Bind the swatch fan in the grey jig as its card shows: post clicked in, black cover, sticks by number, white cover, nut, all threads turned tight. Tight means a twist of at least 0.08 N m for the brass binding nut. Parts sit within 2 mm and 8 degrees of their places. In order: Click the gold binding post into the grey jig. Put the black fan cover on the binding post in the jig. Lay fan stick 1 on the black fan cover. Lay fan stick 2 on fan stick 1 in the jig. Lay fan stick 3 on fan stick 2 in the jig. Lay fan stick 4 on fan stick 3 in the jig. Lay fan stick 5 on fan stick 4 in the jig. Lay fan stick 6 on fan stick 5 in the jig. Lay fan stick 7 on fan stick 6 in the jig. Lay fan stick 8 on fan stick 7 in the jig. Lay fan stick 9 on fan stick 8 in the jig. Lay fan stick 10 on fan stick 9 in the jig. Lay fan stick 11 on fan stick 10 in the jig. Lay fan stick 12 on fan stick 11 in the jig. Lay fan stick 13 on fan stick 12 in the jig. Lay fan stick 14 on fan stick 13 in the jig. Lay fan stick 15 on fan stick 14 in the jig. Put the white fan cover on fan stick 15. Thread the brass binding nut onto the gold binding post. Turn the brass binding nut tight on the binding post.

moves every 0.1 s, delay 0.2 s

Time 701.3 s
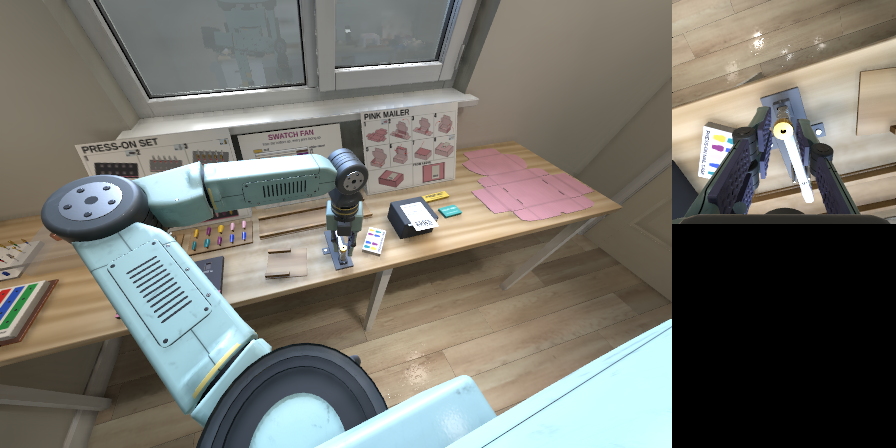C548 R505624345500600500402500483025e426552302

R501499500500443500500e503488498
R500499500500443500500e501499500
R500500500500444500500e499505501
R500501500500448500500
R501500500500467500500
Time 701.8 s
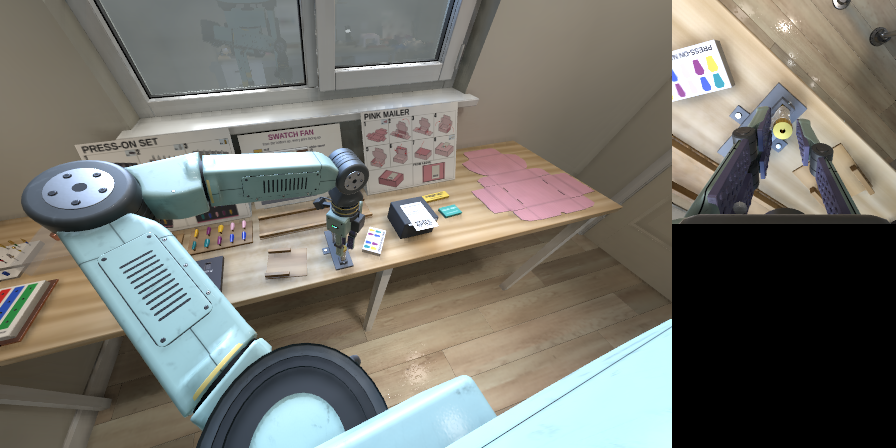C548 R505624345500600500465500406025e427549301

R500500500500488500500
R500500500
R500500500500500500475
hold
hold
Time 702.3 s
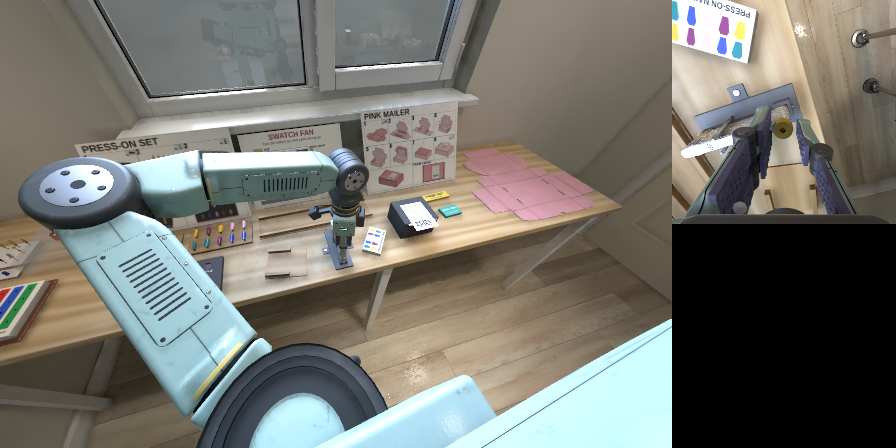C548 R505624345500600500494500400025e428547301

hold
hold
hold
R500500500500504500500
R500500500500523500500
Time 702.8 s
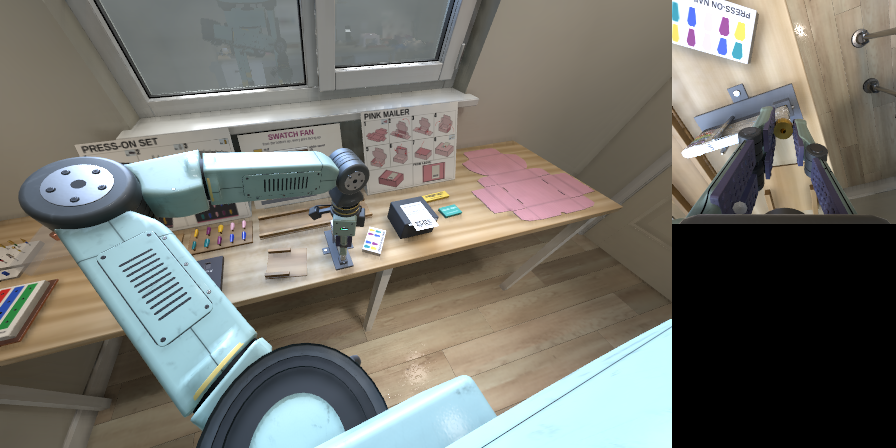C548 R505624345500600500494500400017e428547301

R500500500500544500500
R499500500500554500500
R499500500500556500500e496518503
R500500500500557500500
R500500500500557500500
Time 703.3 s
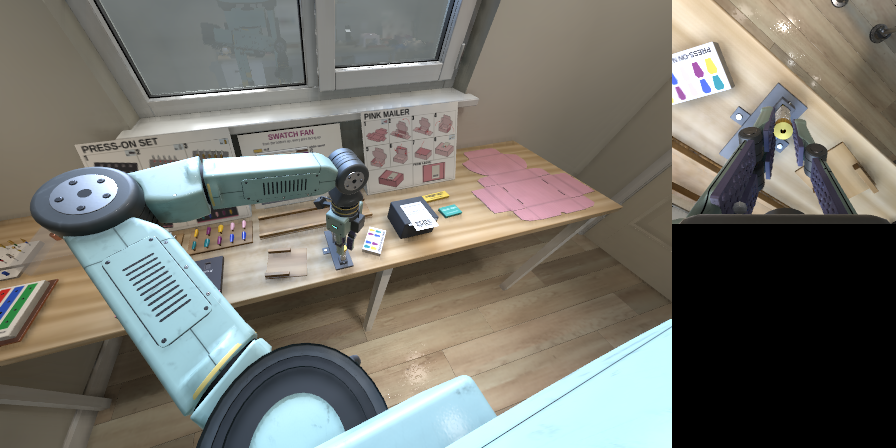C548 R505624345500600500429500430017e426553302

R500500500500558500500
R500500500500558500500
R500500500500558500500
R500500500500556500500
R500500500500556500500e500515503
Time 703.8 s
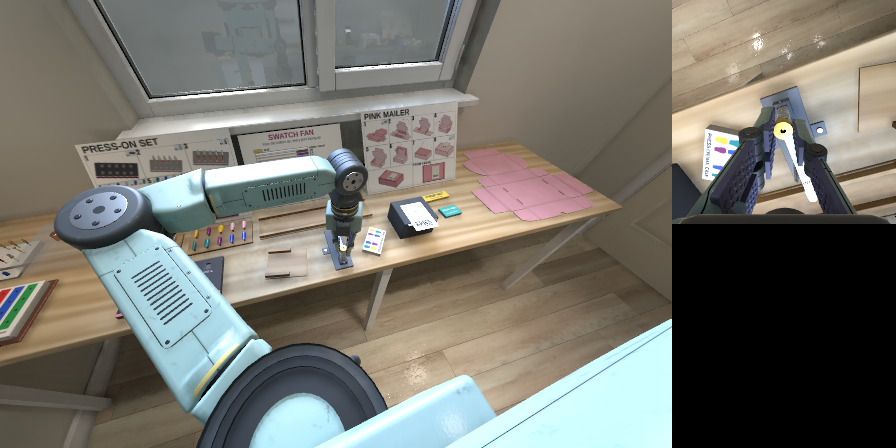C548 R505624345500600500404500528017e425559303

R500500500500557500500
R500500500500556500500
R500500500500557501500
R500500500500556501500
R500500500500557500500
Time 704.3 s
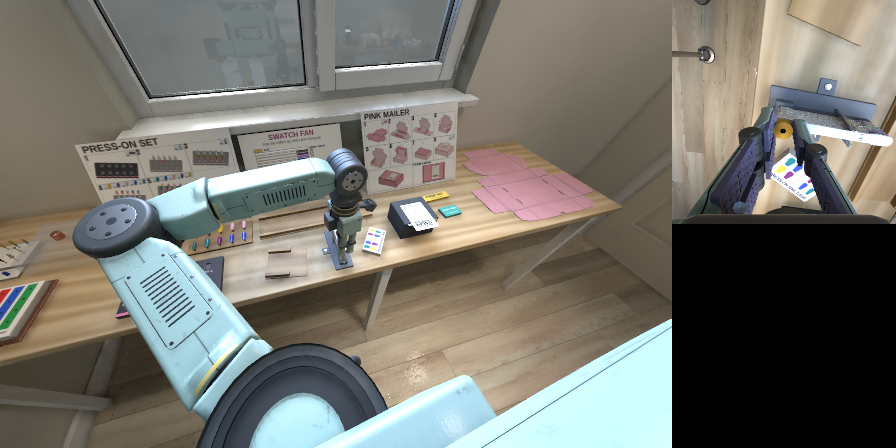C548 R505624345500600500465500594017e425565303

R500500500500558500500
R500500500500557500500
R500500500500557500500e501511502
R500500500500556500500
R500500500500557501500
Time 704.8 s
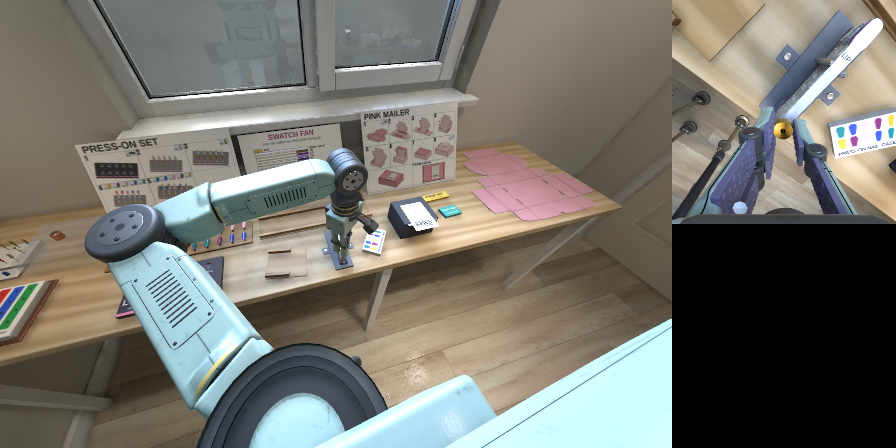C548 R505624345500600500571500570017e425570304

R500500499500556501500
R500500499500557500500
R500500500500556500500
R500500500500558500500
R500500500500552500500
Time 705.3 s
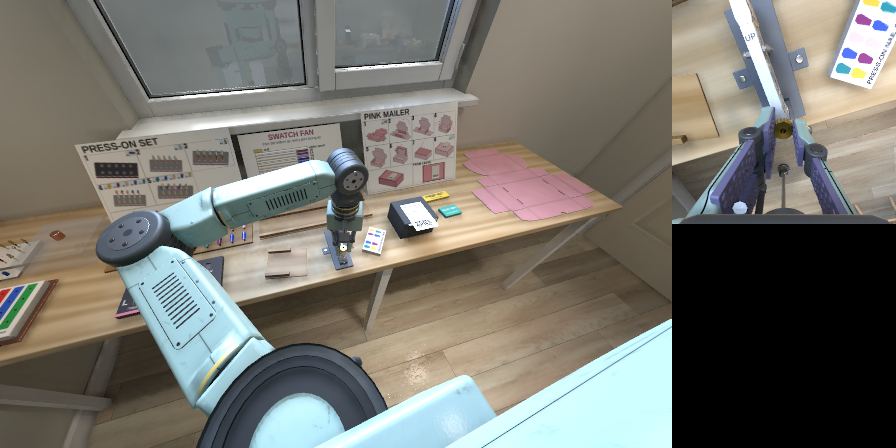C548 R505624345500600500596500473017e425573305

R500500500500534500500
R500500500500513500500
hold
hold
R500500500500499500510
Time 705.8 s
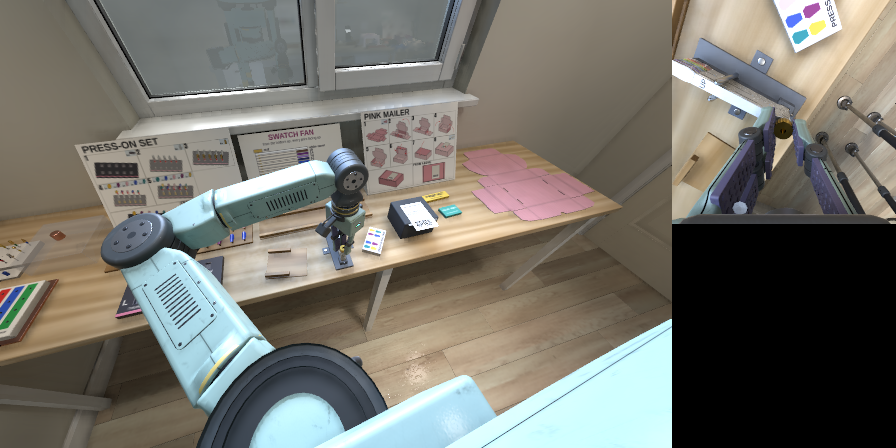C548 R505624345500600500571500430017e425575305

R500500500500500500508
hold
hold
R500500500500496500500e501503501
R500500500500476500500e500502500
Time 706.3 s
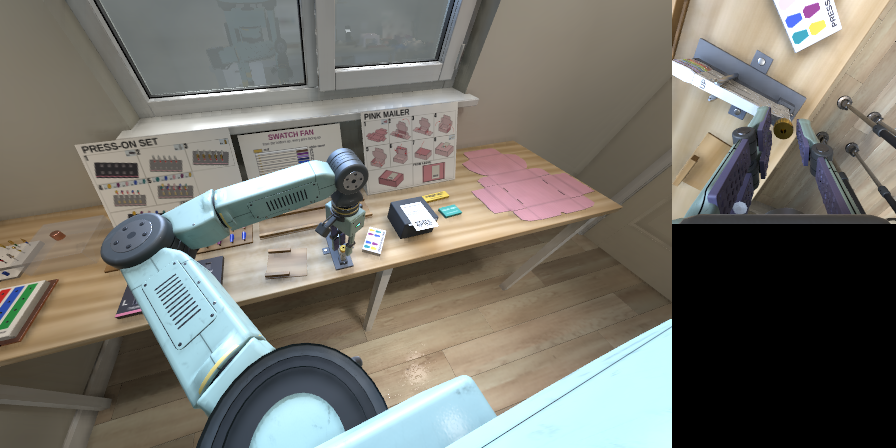C548 R505624345500600500571500430025e425574305

R500500500500456500500
R500500500500445500500
R500500500500444500500
R500500500500442500500
R499500501500443500500
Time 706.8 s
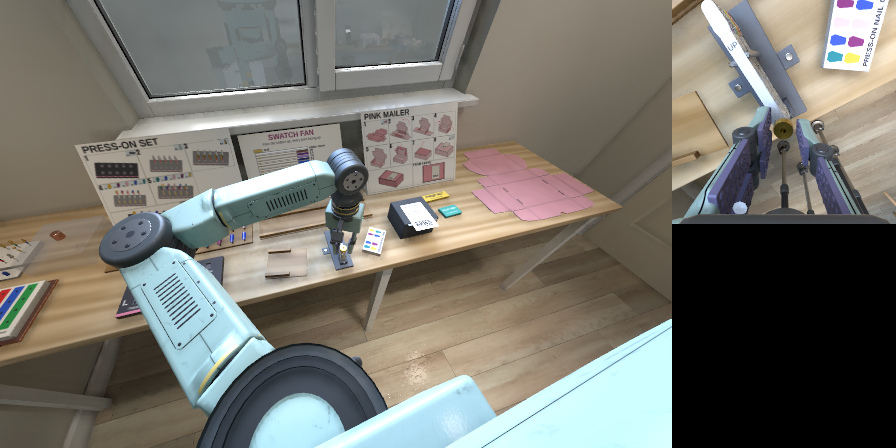C548 R505624345500600500600500496025e425573305

R499500501500443500500
R500500500500443500500e499496499
R500500500500443500500
R500500500500444500500
R499500500500443500500
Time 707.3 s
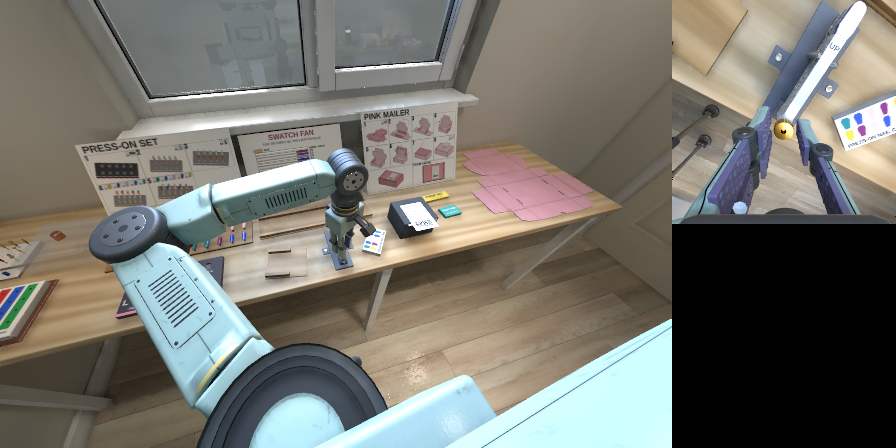C548 R505625345500600500562500579025e425570305

R499500500500443500500
R500500500500443500500
R500499500500442500500
R500499499500443500500e499494498
R500500499500443500500
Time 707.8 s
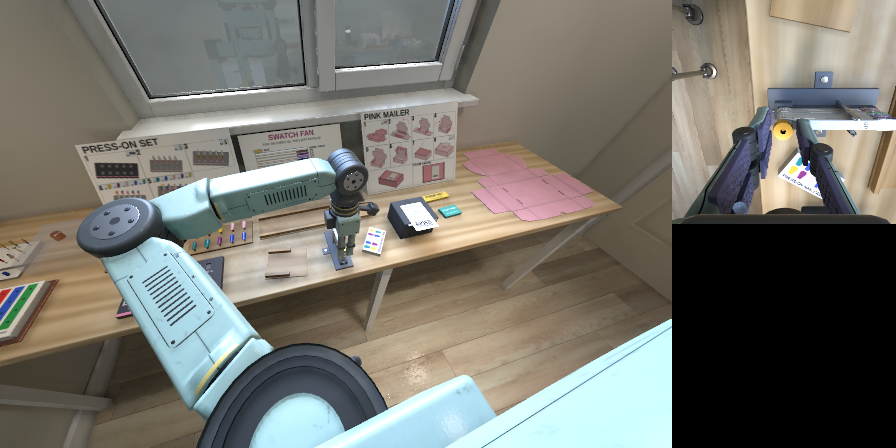C548 R505625345500600500463500593025e425565304

R500501500500443500500
R500500500501442500500
R500499500501443500500
R500500499500444500500
R500500500500442500500
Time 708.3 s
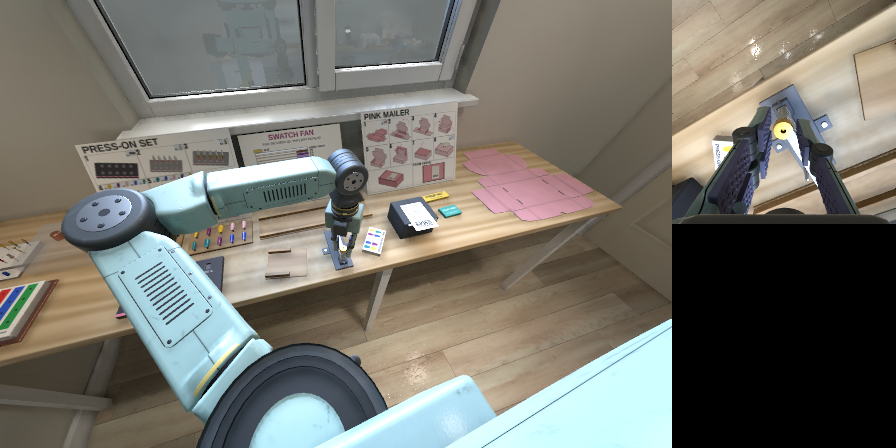C548 R505624345500600500400500505025e425559303

R500500500500443500500
R500500500500444499500e501490497
R500500500500443499500
R500500500500443500500
R501499500500446500500
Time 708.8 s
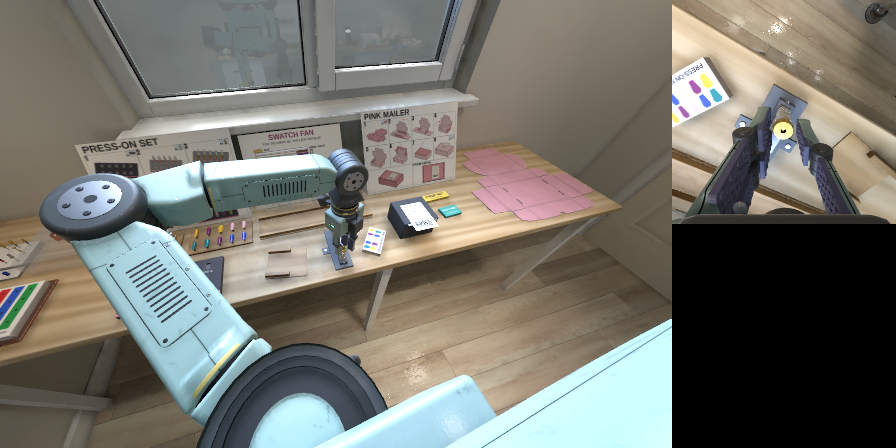C548 R505625345500600500437500422025e426553302

R501500500500466500500
R500500500500487500500
hold
R500500500500500500475
hold
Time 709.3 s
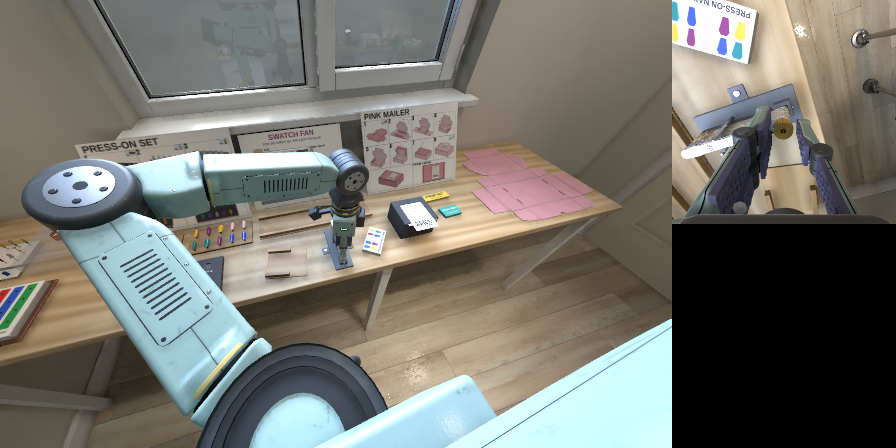C548 R505624345500600500494500400025e428547301

R500500500
hold
hold
hold
R500500500500504500500
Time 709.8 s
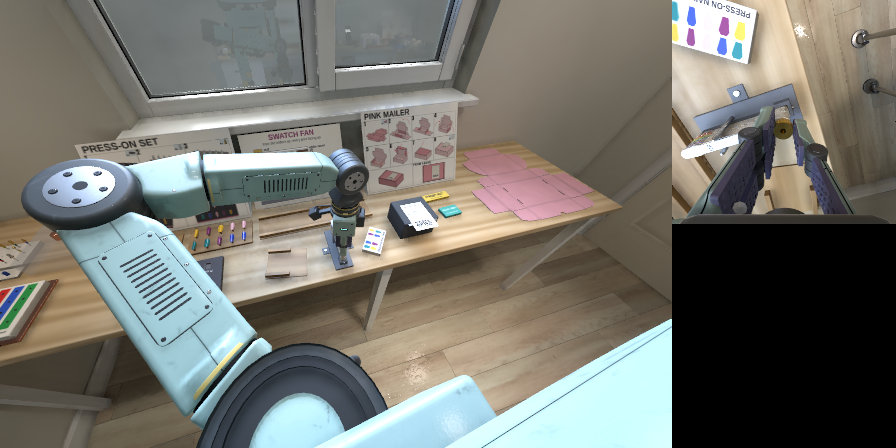C548 R505624345500600500494500400017e428547301

R500500500500523500500e496510501
R500500500500544500500
R499500500500554500500
R500500500500556500500
R500500500500557500500
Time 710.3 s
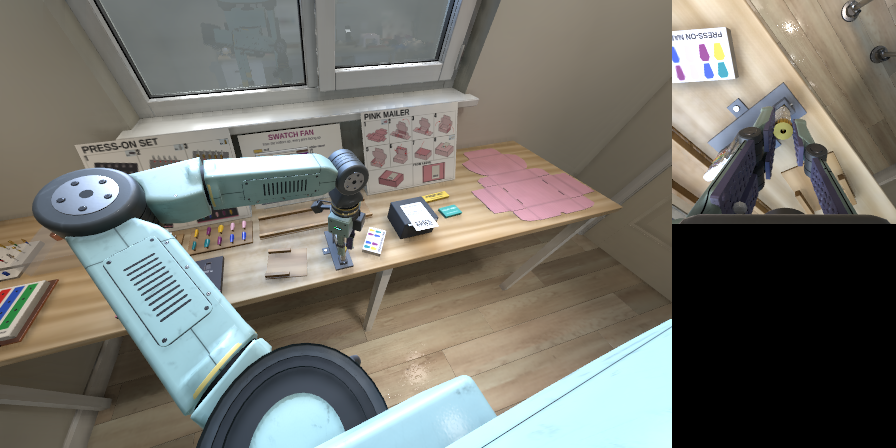C548 R505625345500600500444500417017e426552302

R500500500500557500500
R500500500500558500500e497516502
R500500500500558500500
R500500500500558500500
R500500500500556500500
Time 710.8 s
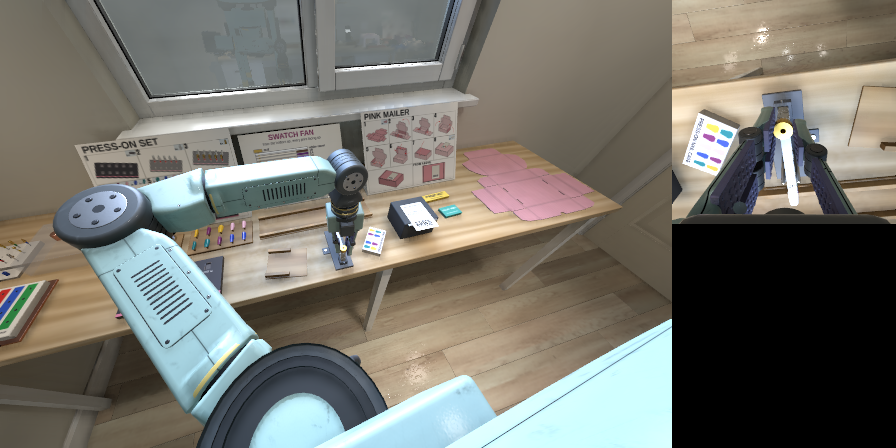C548 R505625345500600500400500497017e425558303

R500500500500556500500
R500500500500556500500
R500500500500557500500
R500500500500557500500e500511502
R500500500500557500500
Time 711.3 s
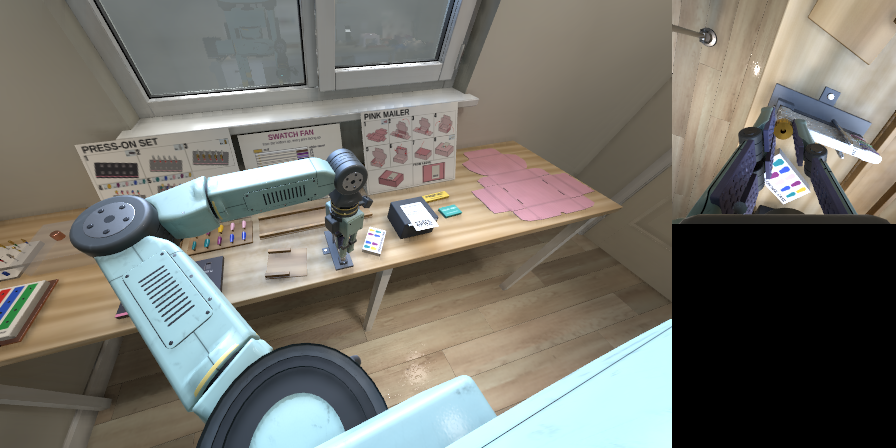C548 R505625345500600500456500590017e425564304

R500500500500556500500
R500500500500556500500
R500500500500556500500
R500500500500558500500e501510502
R500500500500557500500
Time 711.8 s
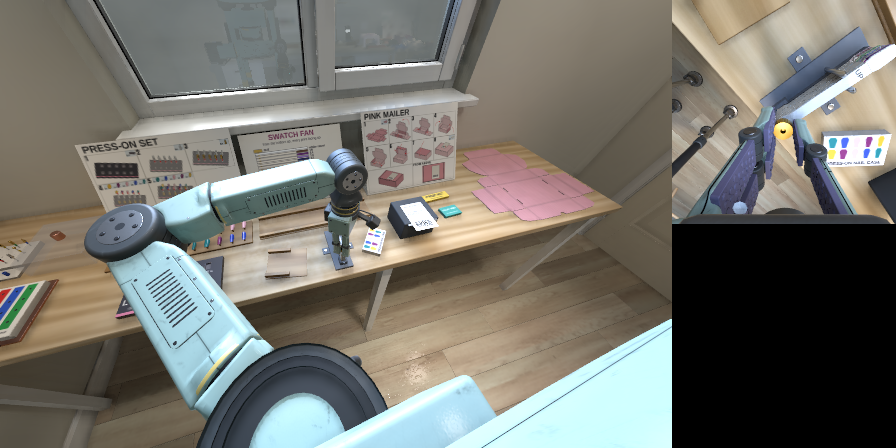C548 R505625345500600500555500584017e425569304

R500500499501556500500
R500500499501557500500
R500500500500557500500
R500500500500556500500
R500500500500557500500
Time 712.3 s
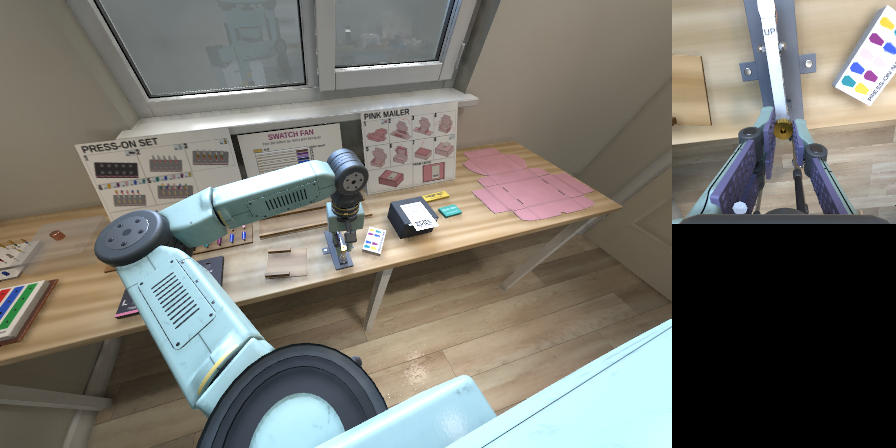C548 R505624345500600500600500494017e425573305

R500500500500553500500
R500500500500534500500e501507502
R500500500500512500500
hold
hold
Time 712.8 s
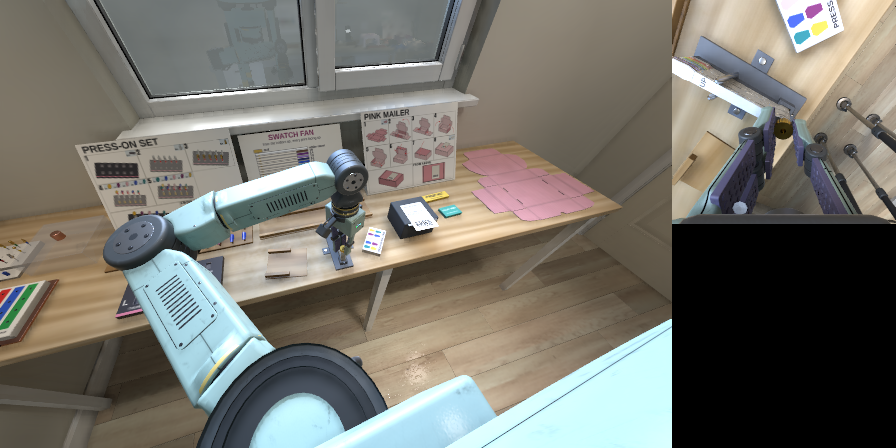C548 R505625345500600500572500430017e425576305

R500500500500500500510
R500500500500500500508
hold
hold
R500500500500496500500
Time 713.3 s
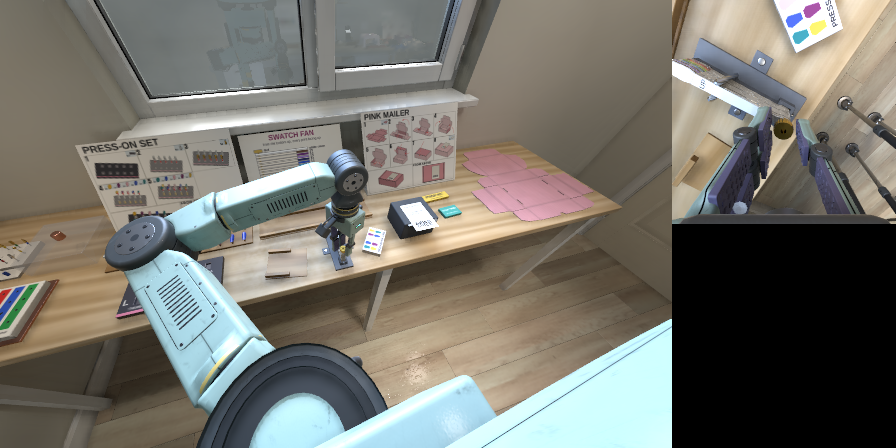C548 R505625345500600500571500430025e425576305

R500500500500477500500
R500500500500456500500
R500500500500446500500
R500500500500444500500
R500500500500443500500
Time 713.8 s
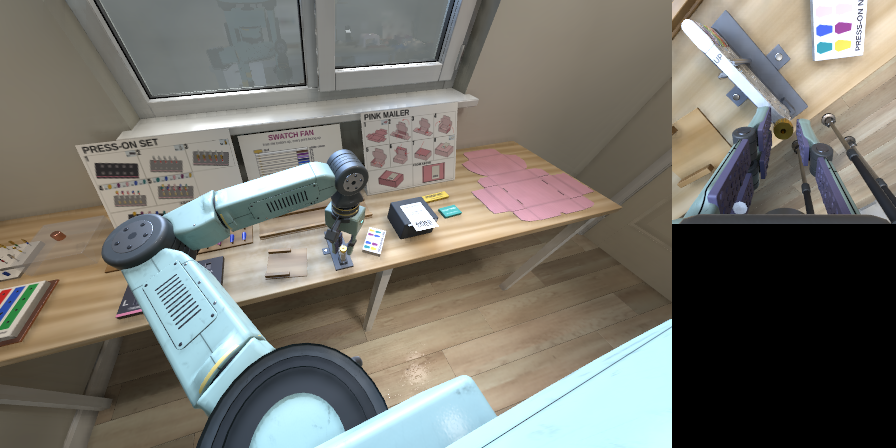C548 R505625345500600500597500476025e425574305

R499499501500443500500
R499499501500443500500
R500500500500444500500e499497499
R500500500500443500500
R500500500500444500500
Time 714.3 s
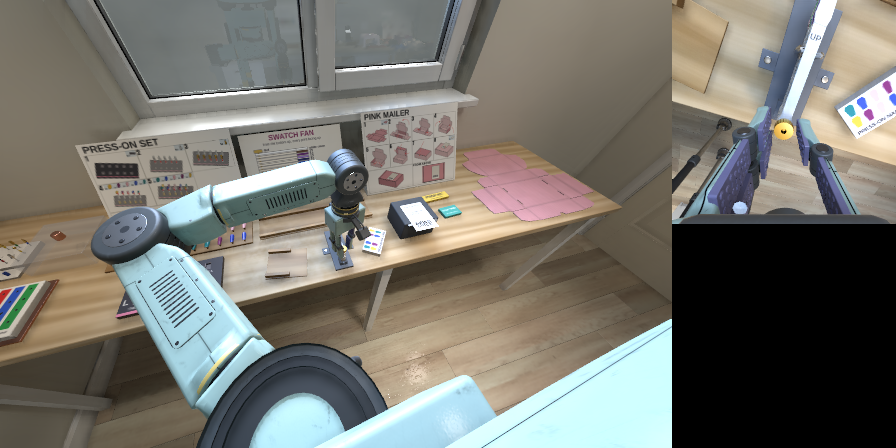C548 R505625345500600500569500572025e425570305

R499500500500443500500
R499500500500443500500
R500500500500443500500
R500500499500444500500
R500500499501443500500e498493497
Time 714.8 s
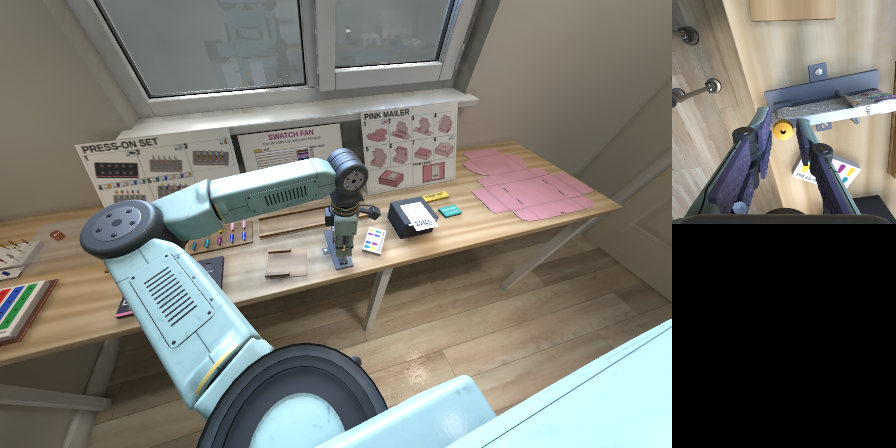C548 R505624345500600500483500599025e425566304

R500500500501444500500
R500500500500444500500
R500500500500444500500
R500500500500444499500
R500500500500442499500
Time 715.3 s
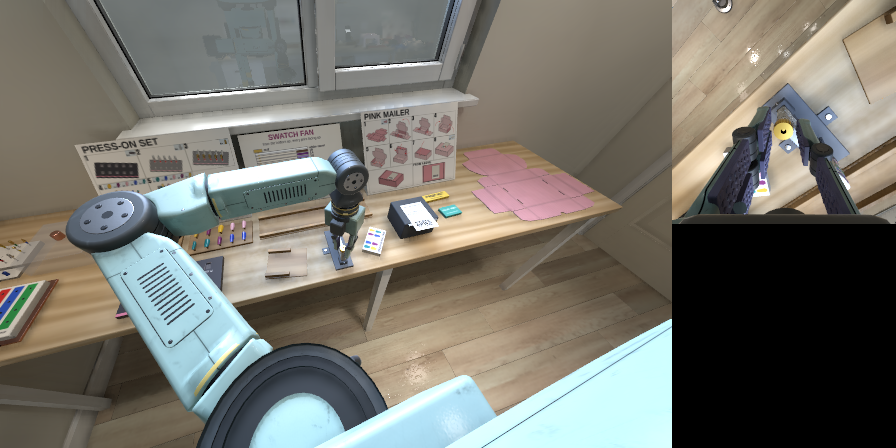C548 R505625345499600500403499526025e425560303

R500500499500443500500e501490498
R500500500500444500500
R500499500500444500500
R500499500500443500500
R501500500500443500500
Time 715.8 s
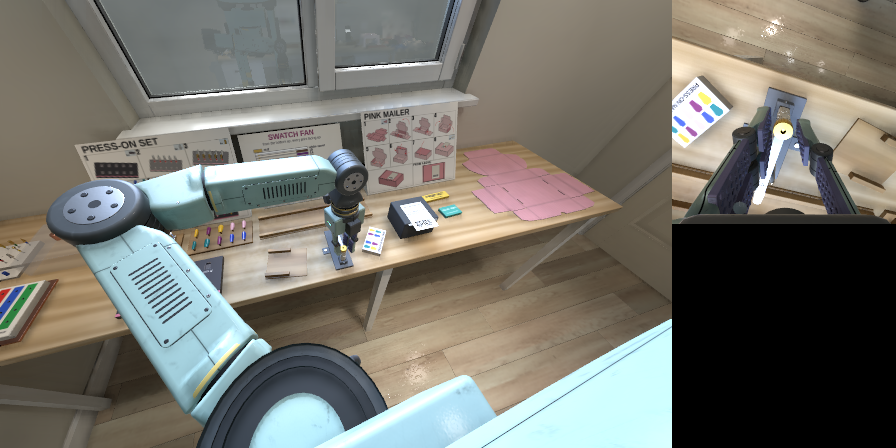C548 R505624345500600500429500430025e426554302

R501500500500447500500e503489499
R500500500500465500500
hold
hold
R500500500500500500475
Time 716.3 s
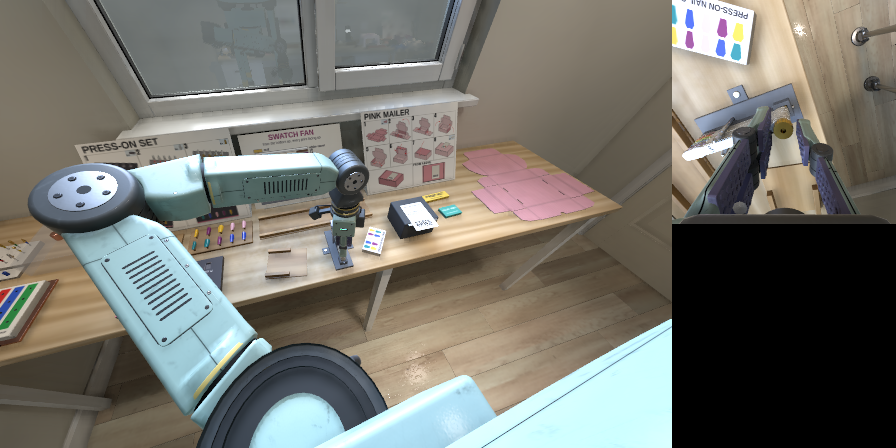C548 R505625345500600500494500400025e427549302

hold
hold
hold
hold
hold
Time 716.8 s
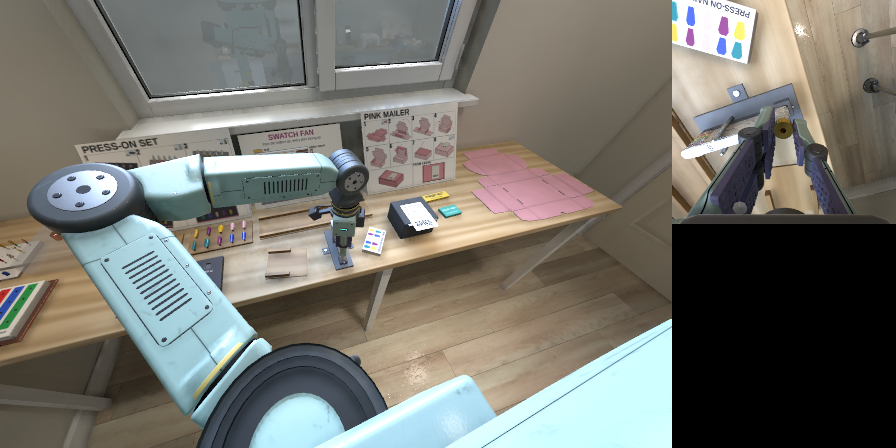C548 R505625345500600500494500400018e427549302

R500500500500504500500
R500500500500523500500
R500500500500544500500
R500500500500554500500
R500500500500556500500
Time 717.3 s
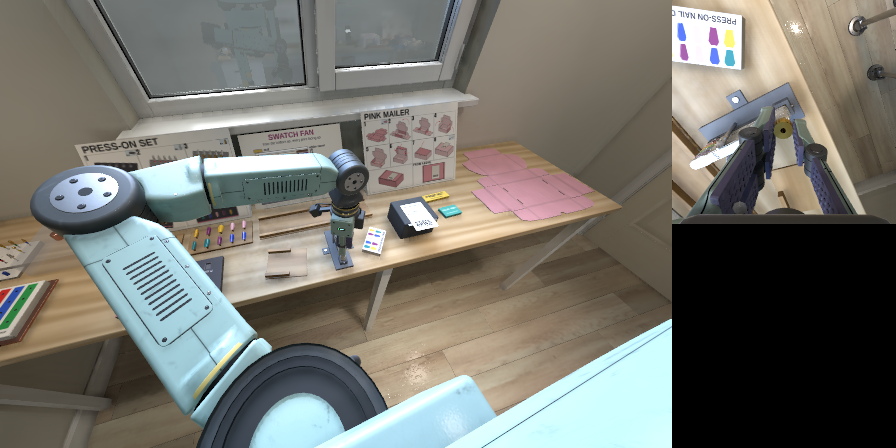C548 R505625345500600500461500408017e427551302

R500500500500557500500
R500500500500558500500e498517503
R500500500499557500500
R500500500499557500500
R500500500500557500500
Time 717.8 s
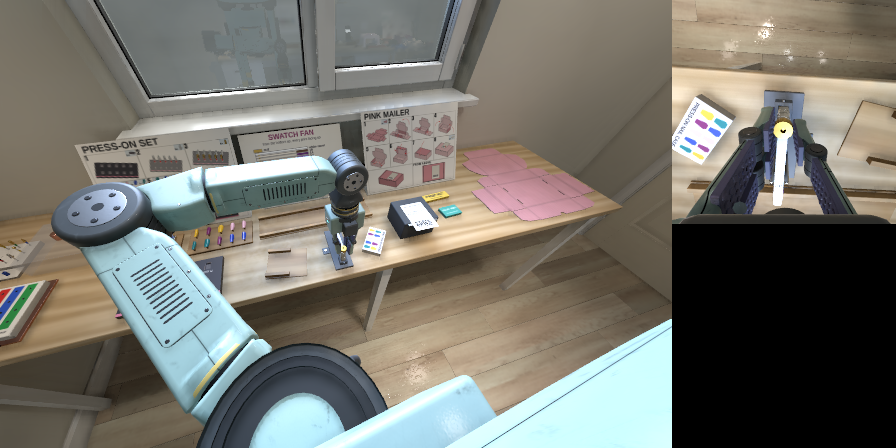C548 R505625345500600500403500477017e425557303

R500500500500557500500
R500500500500557500500
R500500500500557500500
R500500500500556500500
R500500500500557500500e500512502
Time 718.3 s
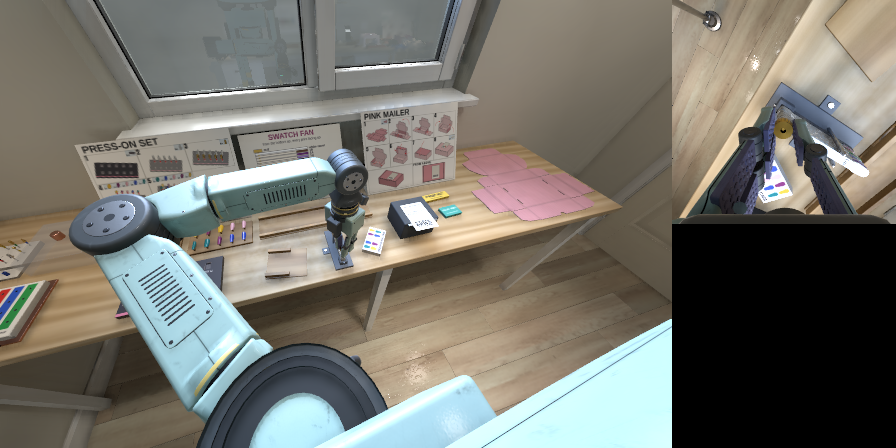C548 R505625345500600500431500572017e425563303

R500500500500556500500
R500500500500556500500
R500500500500557500500
R500500500500557500500
R500500500500556501500
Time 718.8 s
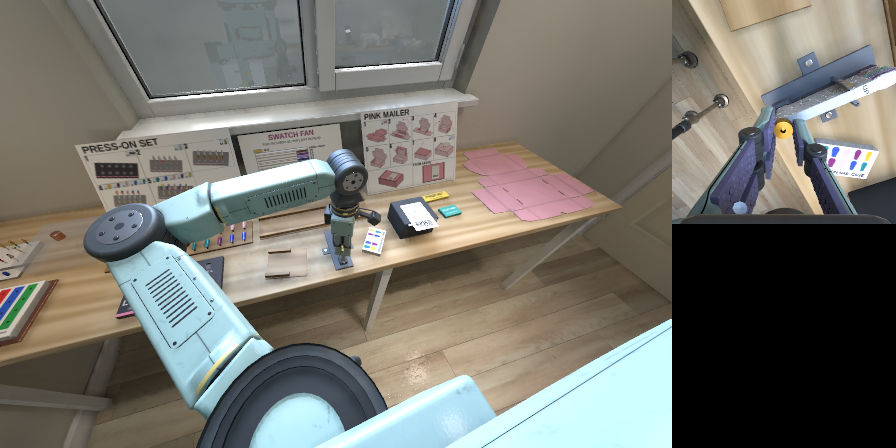C548 R505625345500600500538500593017e425569304

R500500500500558501500e502509503
R500500500500556500500
R500500500500556500500
R500500500500556500500
R500500500500558500500
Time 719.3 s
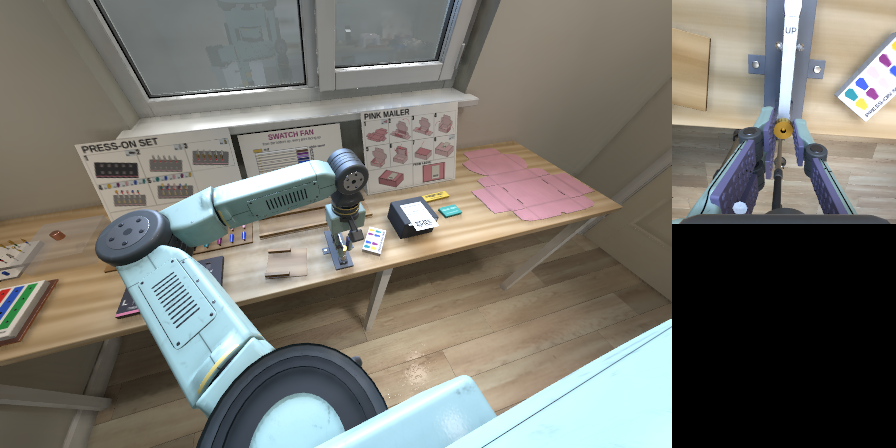C548 R505625345500600500599500515017e425573305

R500500500500556500500
R500500500500553500500
R500500500500534500500
R500500500500513500500
hold
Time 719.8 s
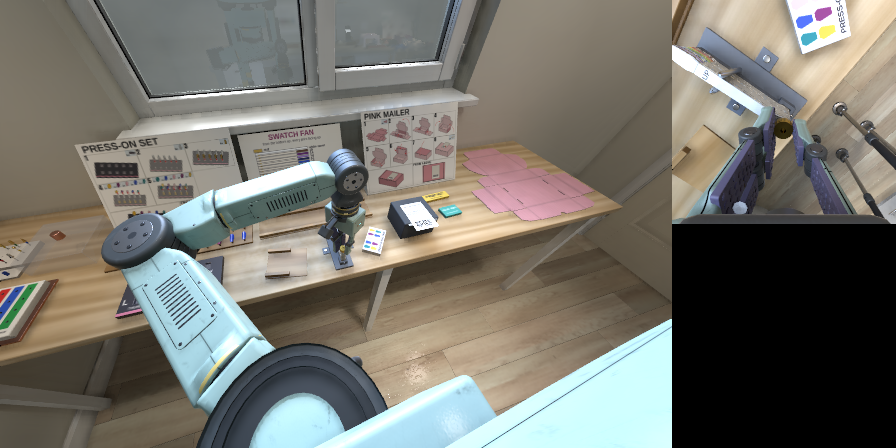C548 R505625345500600500574500433017e425575305

hold
R500500500500500500510
R500500500500500500508
hold
hold
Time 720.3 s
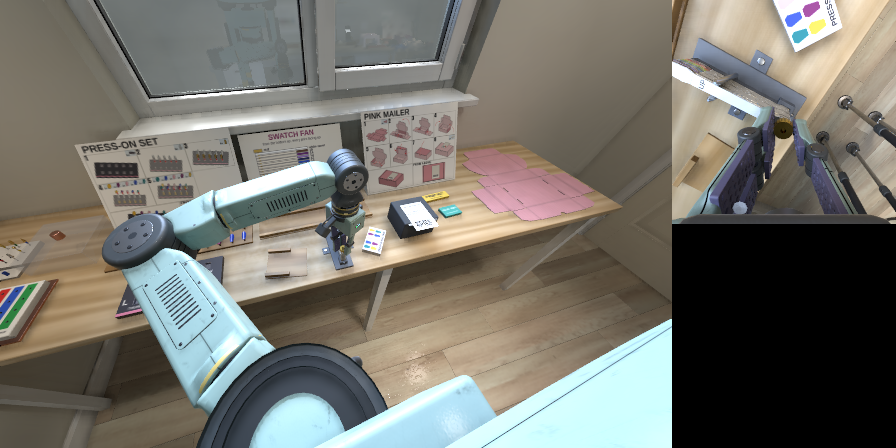C548 R505625345500600500571500429025e425575305

R500500500500496500500
R500500500500478500500e500500500
R500500500500458500500
R500500500500448500500
R500500501500446500500
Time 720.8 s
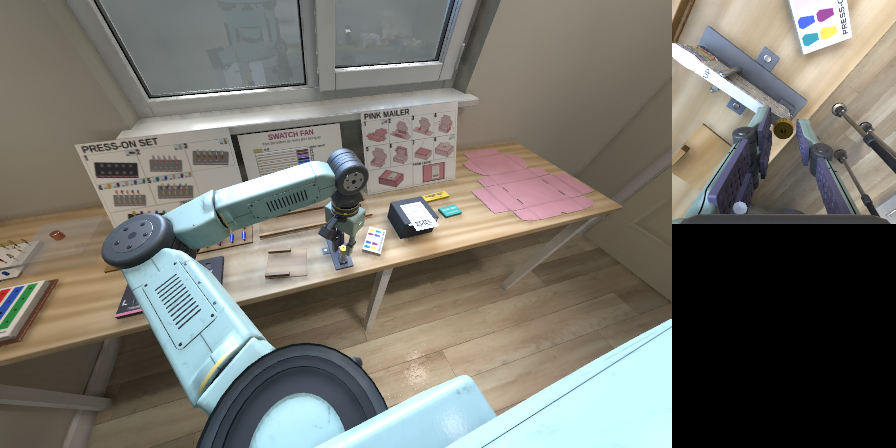C548 R505625345500600500585500447025e425575305

R500500501500446500500e500497500
R500500500500446500500
R500500500500446500500
R499500500500445500500
R499500500500445500500
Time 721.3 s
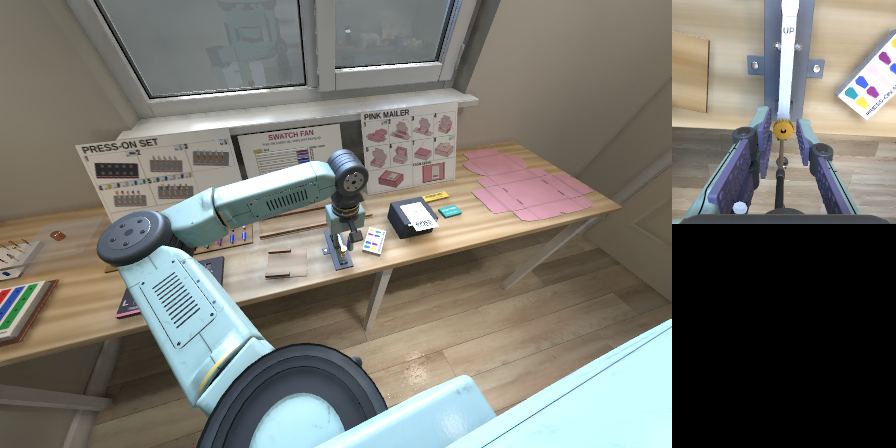C548 R505625345500600500591500542025e425573305

R500500500500446500500
R500500500500446500500
R500500500500445500500e500494499
R499499500500446500500
R499499500500446500500
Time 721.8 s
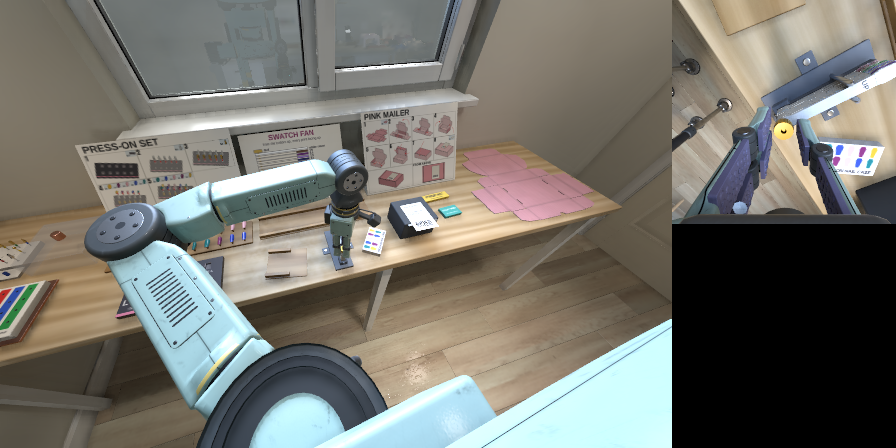C548 R505625345500600500513500599025e425568304

R500500500500445500500
R500500500500445500500e500494499
R500500500500445500500
R500500499500445500500
R500500499500445500500
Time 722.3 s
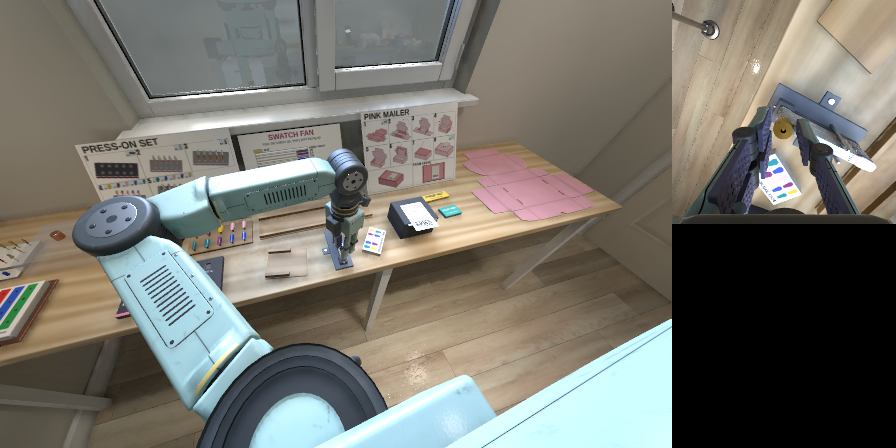C548 R505625345500600500418500557025e425563304

R500500500500445500500
R500500500500446500500
R500500500500445500500e501490498
R500500499500446500500
R500500500500446500500
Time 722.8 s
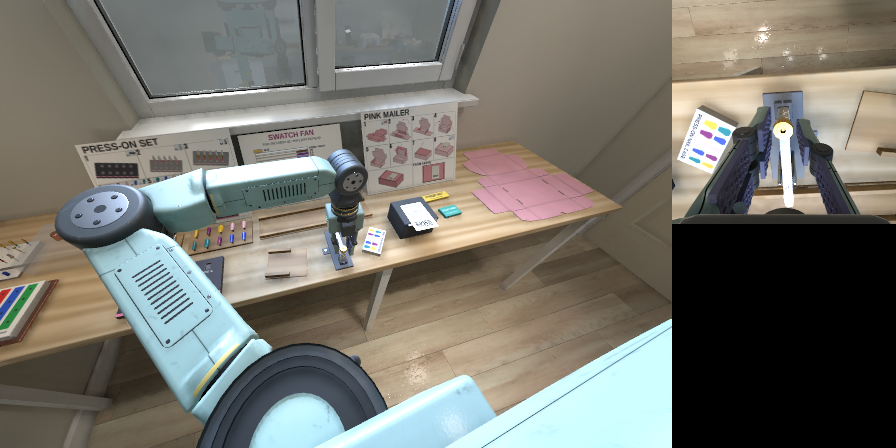C548 R505625345500600500405500470025e425558303

R500500500500445500500
R501500500500448500500e503489499
R501500500500468500500
R500499500500487500500
hold
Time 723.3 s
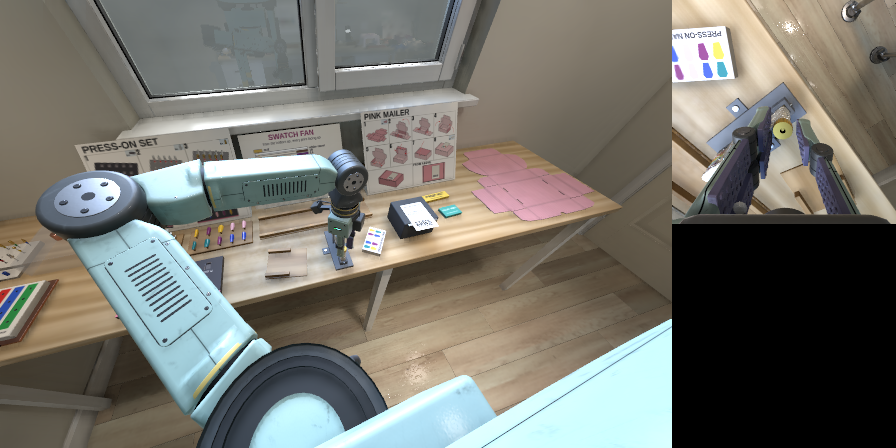C548 R505625345500600500471500404025e427552302

R500500500500500500475
hold
hold
hold
hold
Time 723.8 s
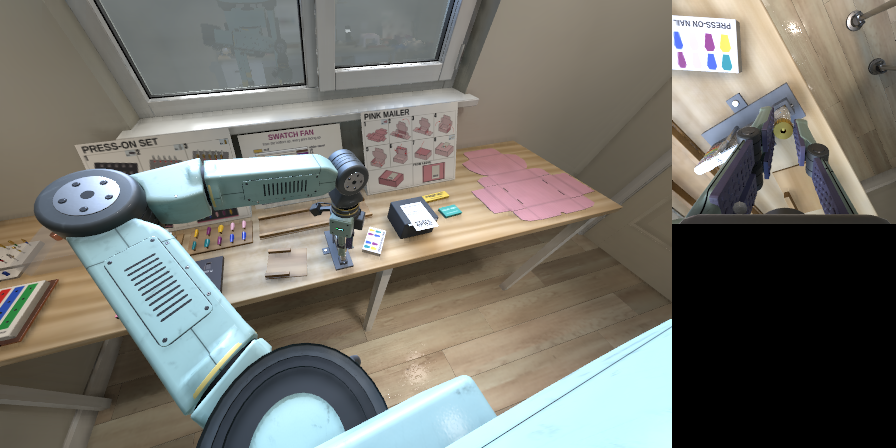C548 R505625345500600500473500404018e427551302

hold
R500500500500504500500
R500500500500523500500
R500500500500544500500
R499500500500554500500
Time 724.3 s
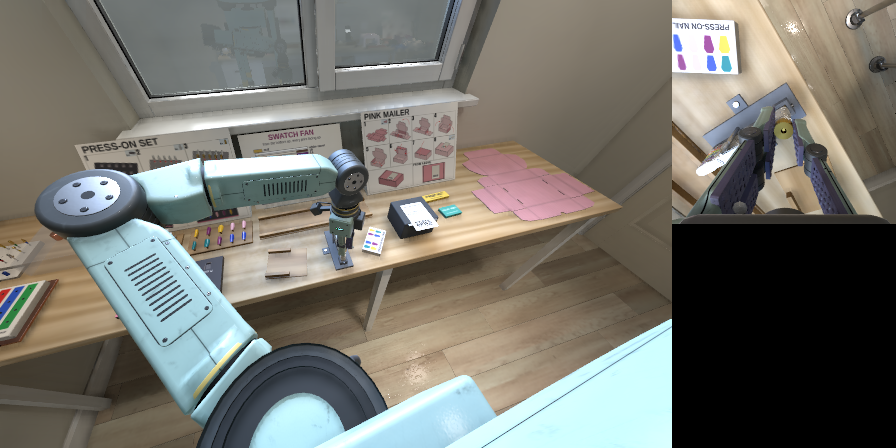C548 R505625345500600500467500405017e427551302

R499500500500556500500
R499500500500556500500e496515501
R499500500500557500500
R500500500500556500500
R500500500500555500500
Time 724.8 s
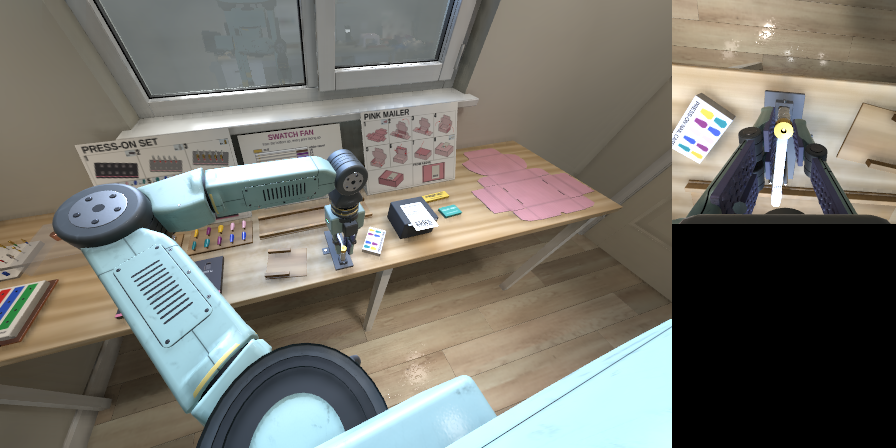C548 R505625345500600500401500486017e425559303

R500500500500555500500
R499500500500555500500
R499500500500556500500e500513502
R500500500500556500500
R500500500500555500500
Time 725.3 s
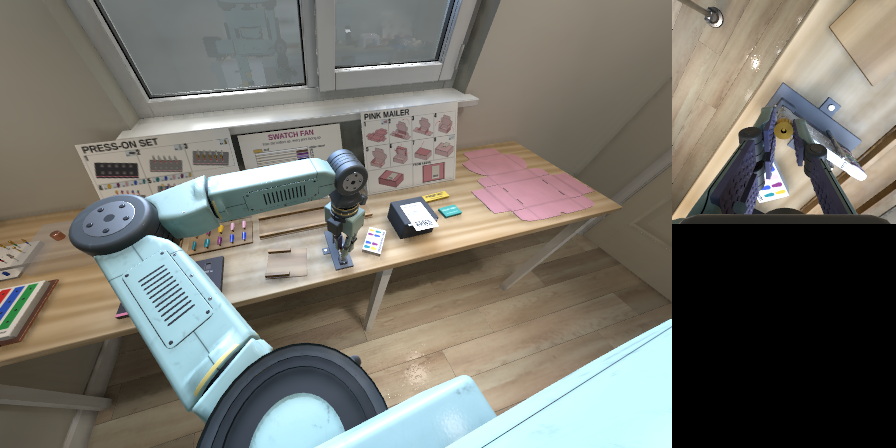C548 R505625345500600500436500577017e425565304

R500500500500556500500
R500500500500556500500
R500500500500555500500
R500500500500556500500
R500500500500556500500
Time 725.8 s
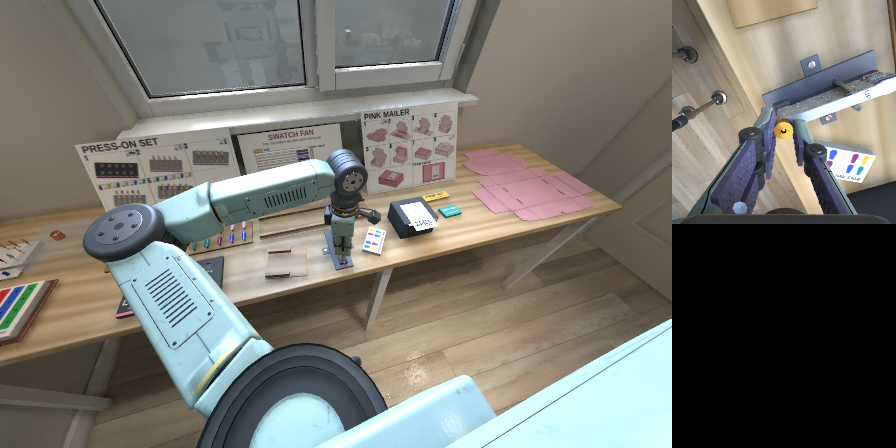C548 R505625345500600500532500595017e425569304

R500500500500555500500e500509501
R500500500500553500500
R500500500500541500500
R500500500500527500500
R500500500500520500500
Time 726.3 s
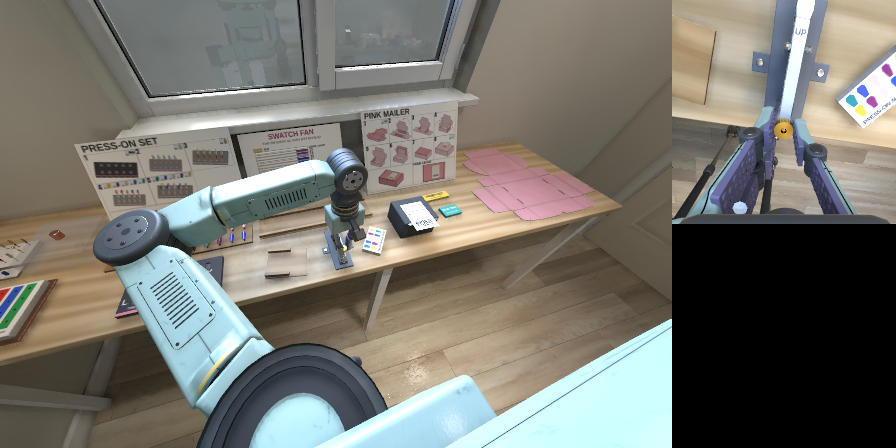C548 R505624345500600500594500535017e425572305

R500500500500519500500
R500500500500519500500
R500500500500520500500
R500500500500519500500
R500500500500518500500
